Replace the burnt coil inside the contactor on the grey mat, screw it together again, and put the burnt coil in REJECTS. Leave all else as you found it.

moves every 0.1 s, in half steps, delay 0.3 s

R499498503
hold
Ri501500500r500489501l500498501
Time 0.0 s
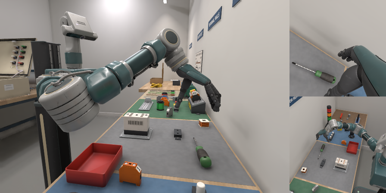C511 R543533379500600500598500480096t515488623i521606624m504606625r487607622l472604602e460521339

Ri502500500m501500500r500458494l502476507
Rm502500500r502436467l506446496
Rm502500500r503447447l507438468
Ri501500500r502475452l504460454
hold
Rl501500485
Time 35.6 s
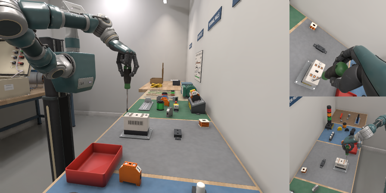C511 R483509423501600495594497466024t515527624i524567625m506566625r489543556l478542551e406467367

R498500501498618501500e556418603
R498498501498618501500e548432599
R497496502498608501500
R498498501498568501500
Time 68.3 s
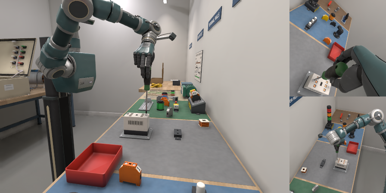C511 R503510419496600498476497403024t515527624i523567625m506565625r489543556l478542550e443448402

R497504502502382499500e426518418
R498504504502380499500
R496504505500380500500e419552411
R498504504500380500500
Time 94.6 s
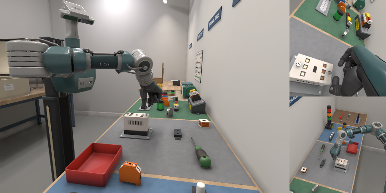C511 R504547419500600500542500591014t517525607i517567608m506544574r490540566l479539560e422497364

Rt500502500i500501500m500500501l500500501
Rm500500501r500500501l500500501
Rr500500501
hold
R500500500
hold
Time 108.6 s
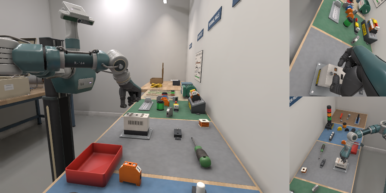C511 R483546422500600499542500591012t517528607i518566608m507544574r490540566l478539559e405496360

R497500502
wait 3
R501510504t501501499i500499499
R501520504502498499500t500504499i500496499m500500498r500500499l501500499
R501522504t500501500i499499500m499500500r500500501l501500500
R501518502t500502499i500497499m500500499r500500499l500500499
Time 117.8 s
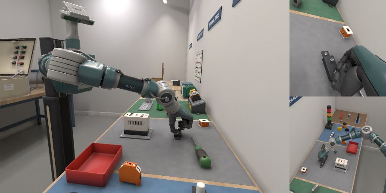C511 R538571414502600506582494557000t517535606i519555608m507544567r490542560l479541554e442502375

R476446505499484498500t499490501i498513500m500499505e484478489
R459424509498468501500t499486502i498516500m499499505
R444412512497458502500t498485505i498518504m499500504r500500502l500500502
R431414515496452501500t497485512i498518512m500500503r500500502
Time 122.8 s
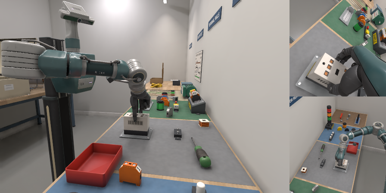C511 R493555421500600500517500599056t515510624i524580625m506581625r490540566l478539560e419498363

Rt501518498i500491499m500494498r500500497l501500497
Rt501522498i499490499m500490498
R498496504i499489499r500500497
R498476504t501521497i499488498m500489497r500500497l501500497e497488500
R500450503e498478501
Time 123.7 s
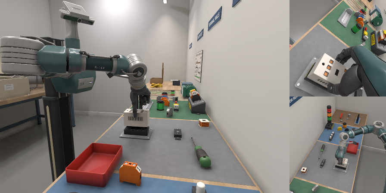C511 R493549421500600500517500599052t515511624i524578625m507578625r490540561l479539555e419495363

R515478599
R517502605
R516528601t502522497i499489499m500490498r499501499l500501499e559494531
R512550589
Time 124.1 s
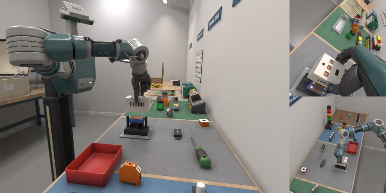C511 R494536431500600500517500599052t515511624i524578625m506578625r490540558l479539553e423489365

R508568560
R503580530r500501499l500501499
R500572510
R498556504e506522501
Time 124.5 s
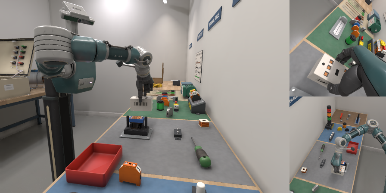C511 R498543450499600499517501599052t515511624i523578626m506579625r490541557l478540552e435488372

R497540502r500502499l500501499
R497532502
R498524501
R500518503
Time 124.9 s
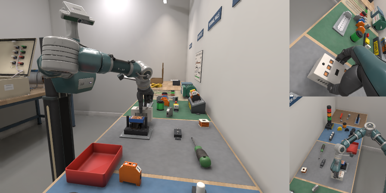C511 R498557452499600500517500599052t515511624i523578626m506579625r490542556l478541551e439494373

R500508503
hold
hold
Rt501511499i500494499m500495499
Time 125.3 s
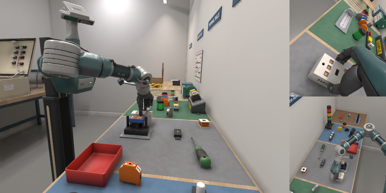C511 R498561452500600500517500599052t515511624i523578626m506579625r490543555l478542550e439496374

Rt500499500i500499500m500499500
R498496501i500501500m500501500
R498490501t500499500i500502500m500502500
R500458503t500499500i500503500m500503500
R498428497t500498500i500503500m500503500e490468497
R493424468t500493500i500509500m500509500r500498504l501499503e467466483
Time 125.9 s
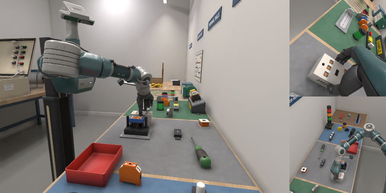C511 R498561452500600500517500599055t515508624i524579626m506579625r490543555l478542550e439497374

R485444431t500491500i500512500m500512500l500499503
R481468406t500494500r500498507l501498506
R483486402r500500504l500499503
R486498415r500500504
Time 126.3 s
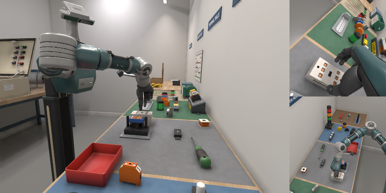C511 R498550450500600500517500599062t515506624i524584626m506584625r490543556l478542551e436491372

R488500431r500500502l501499503e459502483
R490498450r500500502e468500487
R492498463r500500502e478504491
R495500481l500500502e489504496
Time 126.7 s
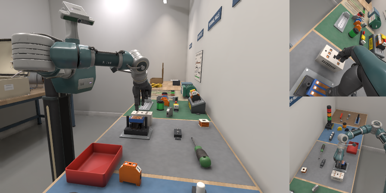C511 R494546430500600500517500599078t515500624i524593626m506593625r490541562l478540556e424493365

R498500494r500499501
Rr500499501
hold
R498502504t500503500i500498500m500497500
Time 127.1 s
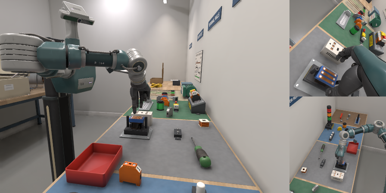C511 R493546421500600500517500599078t515500624i524593626m506593625r490541565l479539559e419494363

R498518504t500505500i500496500m500495500
R500534503t500505500i500496500m500495500
R498542501t500505500i500496500m500495500
R498538501t500504500i500496500m500496500
R497532502t500501500i500501500m500499500
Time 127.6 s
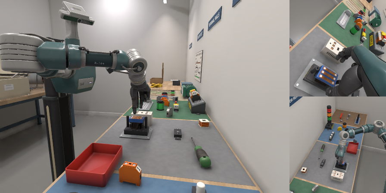C511 R493547421500600500517500599074t515502624i524592626m506591625r490540566l479539560e419494363

R498526504t500507500i500498500m500497500r500500499l500500499
R500514503t500501500m500499500r500500501l501500500
R500504503t500504500i500498500m500498500r499500500
Rt500498500i500498500m500501500r500500501
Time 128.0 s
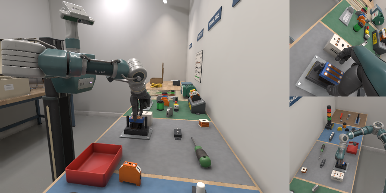C511 R493555421500600500517500599064t515507624i524587626m506586625r490540566l479539560e419497363

Ri500499500
Rt500502500i500498500m500497500
Rt500505500i500496500m500495500
Ri500496500
Rt500504500i500496500m500495500
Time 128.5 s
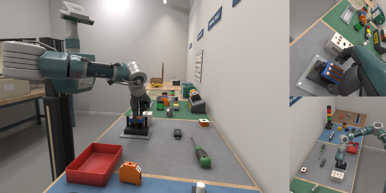C511 R493557421500600500517500599061t515509624i524585626m506586625r490540566l479539560e420498363

Rt500504500i500495500m500495500
Rt500504500i500495500m500495500
Rt500504500i500495500m500495500
Rt500504500i500495500m500495500
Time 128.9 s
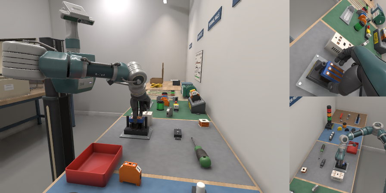C511 R493557421500600500517500599051t515514624i524581626m506579625r490540566l479539560e420498363

Rt500504500i500495500m500495500
Rt500504500i500494500m500495500
Rt500499500i500494500m500495500
Rt500498500i500494500m500495500
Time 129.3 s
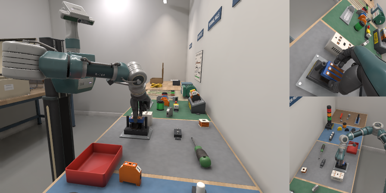C511 R493557421500600500517500599040t515518624i524575626m506573625r490540566l479539560e420498363

Rt500502500i500499500m500499500
Rt501509499i500499499m500499499r500500499l500500499
Rt501515498i500498499m500498499r500500497l500500497
R498500501500502500500t501516497i499495499m500495498
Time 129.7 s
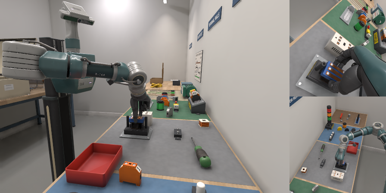C511 R493557421500600500517500599036t515517625i524569626m506568626r490540566l479539560e420498363

R500494503t500513498i499493499m500493498r500500497
R500462503t501513497i499492498m500492497r500500497l501500497
R494430499r500500497e489470498
R468428481t501514497r500500497
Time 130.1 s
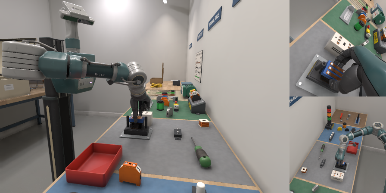C511 R493557421500600500518500598033t515521624i524570626m506570626r490540564l479539557e420498363

R440448460m500493498r500500497l500500498
R419476443
R413498438r500501497l500501498
R418526442
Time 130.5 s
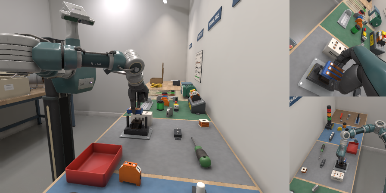C511 R489546419500600500518500598033t515521624i524569625m507569625r490540560l480539555e416494363

R430550450
R451570469
R475578487m499493498r499501499l500501499e478512501
R490572497
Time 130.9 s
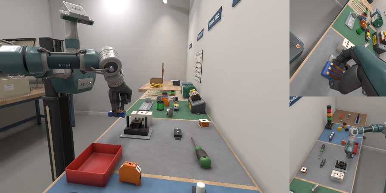C511 R472547406500600500518500598033t515521624i524569625m507569625r491541557l479540552e396497359

R497556500
R498542501
R500530503r500502499l500501499
R500522503
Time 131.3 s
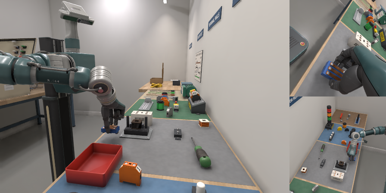C511 R467563403499600500518500598033t515521624i524569625m506569625r490542557l479541551e390501358

R500516503
R500508503
hold
hold
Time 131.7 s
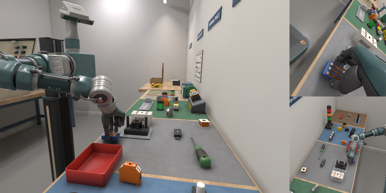C511 R467569403500600500518500598033t515521624i524569625m506569625r490543556l478542551e391502358

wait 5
Rt501507499i500497500m500497499
R498496501t499500500i500499500m500499500
Rt500499500i500501500m500501500
R500488503t500498500i500501500m500502500
R500458503t500498500i500503500m500503500
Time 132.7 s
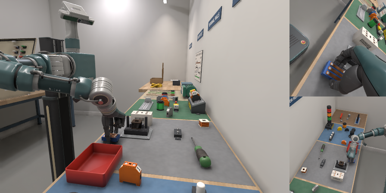C511 R468570403500600500518500598034t515520624i524570626m506569625r490543556l478542550e391502358

R501424504t500498500i500503500m500503500
R511406512t500493500i500509500m500509500r500498504l500499503
R527410522t500488500i500514500m500514500r500499503
R550432540t500491500r500498507l501498506e561474504
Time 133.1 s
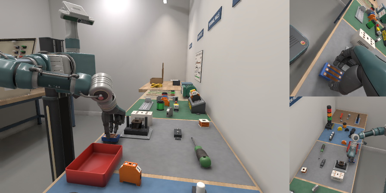C511 R468564403500600500518500598039t515518625i524571626m506572626r490543556l478542550e390502358

R568458554r500500504l500499503e580474507
R578480559r500500504e592480513
R575494559r500500502l501499503e588488516
R560506550r500500502l501499503e573496517
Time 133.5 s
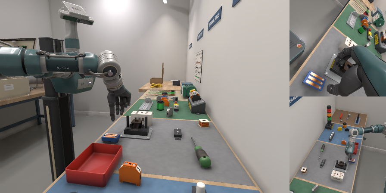C511 R475548408500600500518500598062t515508625i524585626m506585626r490541561l478540555e396498359

R546512541r500500502e554500514
R529518525r500500502l500500502e536504511
R518522517r500499501
R506516508r500499501
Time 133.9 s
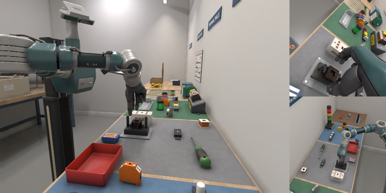C511 R489548419499600500518501598064t515507625i524586626m506586626r490541564l479539558e414495362

hold
hold
R498518501500498497500
R498536501
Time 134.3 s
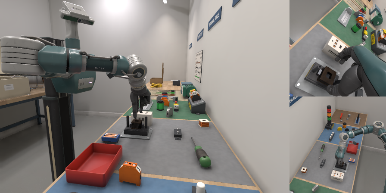C511 R493551421499600500518500598064t515507625i524586626m506586626r490541566l479539560e419495363

R498544501
R500538503
R498532504
R497524502
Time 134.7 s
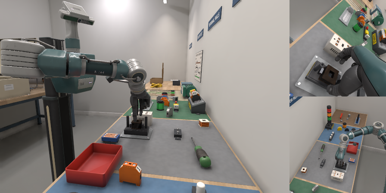C511 R493556421500600500517500599064t515507625i524586626m506586626r490540566l479539560e419497363

R498514501
hold
hold
hold
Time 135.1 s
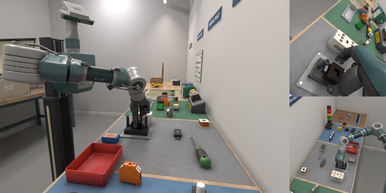C511 R493562421500600500517500599064t515507625i524586626m506586626r490540566l479539560e420500363

Rt500504500i500496500m500495500
hold
Rt500504500i500495500m500495500
Rt500504500i500495500m500495500
Rt500504500i500495500m500495500
Rt500504500i500495500m500495500
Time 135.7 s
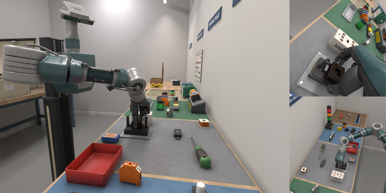C511 R493562421501600500517500599058t515509625i524583626m506583626r490540566l479539560e420500363

Rt500504500i500495500m500494500
Rt500504500i500495500m500495500
Rt500504500i500494500m500494500
Rt500505500i500494500m500494500
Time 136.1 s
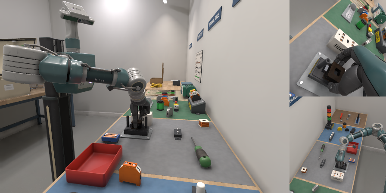C511 R493562421501600500517500599048t515514625i524577626m506577626r490540566l479539560e420500363

Rt500500499i500494500m500499500
Rt500504499i500498499m500498499
Rt501510498i499497499m500496498r500500498l500501498
Rt501515498i499495499m500494498r500500497l501500497
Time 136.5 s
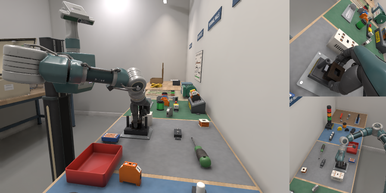C511 R493562421501600500517500599039t515517625i524572626m506571626r490540566l479539560e420500363

R498486501i499494499e497490500
R500464503t501514498i499493499m500493498r500500497l501501497e497482500
R500440503r500500497l501500497e494474499
R498422504
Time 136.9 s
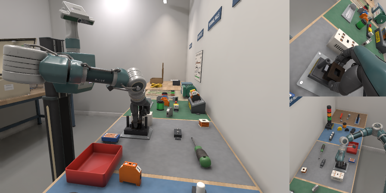C511 R493563421501600500517500599038t515518624i524571625m506571625r490541564l479539558e420500363

R499424483r500500497l500500498
R500438447
R500464414r500501497l500500498
R501488399e474502492
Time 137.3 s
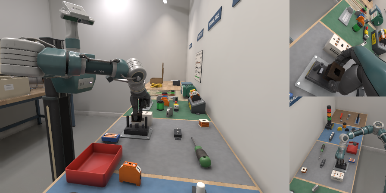C511 R493552421501600500517500599037t515518624i524571626m506571625r490540561l479539555e419496363

R502516400r500501498l500501498e484506495
R503538408
R500560430
R499576458r499501499l500501499
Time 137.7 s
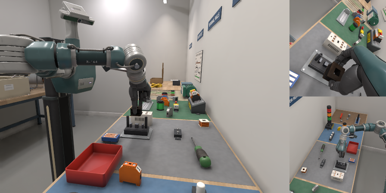C511 R493544406501600500517499599037t515518624i524571626m506571625r490541558l479539553e414495362

R499576486
R499564498
R500548503
R500536503e508508501
